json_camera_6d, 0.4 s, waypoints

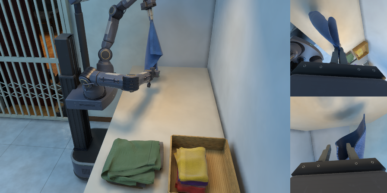R 77 -195 1915, 25 -22 94, -97 -12 23, 47. L 41 -562 1742, 20 97 15, 69 -3 -73, 3. Base. Camera 973, -1 -85 -52
{"right": {"position": [0.077, -0.195, 1.915], "rotation": [-0.067, 0.968, 0.242, -0.966, -0.124, 0.227], "gripper": 0.047}, "left": {"position": [0.041, -0.562, 1.742], "rotation": [0.700, -0.247, 0.670, 0.685, -0.029, -0.728], "gripper": 0.003}, "base": [0.000, 0.000, 0.000]}

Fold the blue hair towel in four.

{"right": {"position": [0.094, -0.218, 1.934], "rotation": [-0.062, 0.969, 0.240, -0.972, -0.113, 0.207], "gripper": 0.036}, "left": {"position": [0.042, -0.562, 1.742], "rotation": [0.702, -0.248, 0.668, 0.684, -0.028, -0.729], "gripper": 0.000}, "base": [0.000, 0.000, 0.000]}
